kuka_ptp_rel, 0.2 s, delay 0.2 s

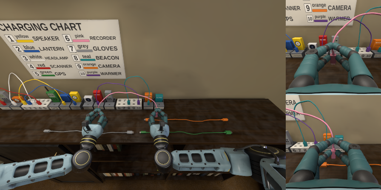R joints 47 35 -97 116 133 87 10, 496 -79 110, 100 2 -1, 2 -100 -1, 0, tips 19 -3 131, 19 6 132, -19 11 131, -19 -11 131. L joints 37 65 -87 126 126 71 22, 495 215 114, 100 1 0, 1 -100 -1, 0, tips 18 3 131, 19 -6 132, -19 -13 131, -19 13 131. Torso joints 867. Base. Head 0 43. Camera 136 -11 573, 73 1 -68, 0 -100 -1

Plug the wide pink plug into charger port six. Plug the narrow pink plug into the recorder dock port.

R: PTP_REL {A1 -0.01, A2 0.74, A3 -0.04, A4 0.37, A5 -0.13, A6 -0.24, A7 0.47}
L: PTP_REL {A1 0.07, A2 -0.59, A3 0.00, A4 0.11, A5 0.24, A6 0.37, A7 -0.83}
L: GRIP(0.2)
SET_base({forward 0.1, left 47.9, turn_left 0.19})
